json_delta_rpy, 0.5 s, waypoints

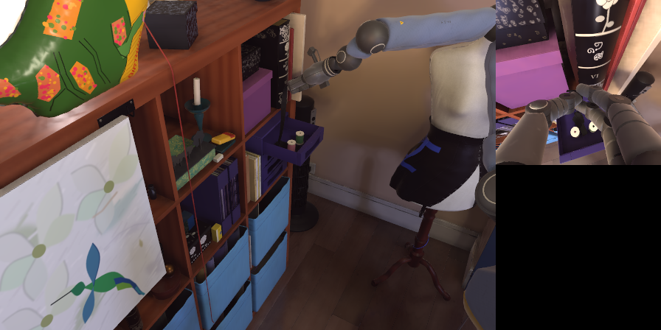R 429 -892 1221, 43 -65 -62, -87 -47 -11, 0, tips 0 -4 175, 15 6 178, -15 3 177. Camera 853 346 1889, -16 -77 -61, -97 22 -3

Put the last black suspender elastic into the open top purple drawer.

{"arm": {"position": {"x": 2.6, "y": -3.4, "z": -102.8}, "rotation": {"roll": 5.4, "pitch": 0.1, "yaw": -1.6}, "thumb": {"thumb_x": 0.0, "thumb_y": 20.6, "thumb_z": -11.7}, "index": {"index_x": 0.0, "index_y": -18.3, "index_z": -9.2}, "middle": {"middle_x": 0.0, "middle_y": -16.1, "middle_z": -8.2}}}
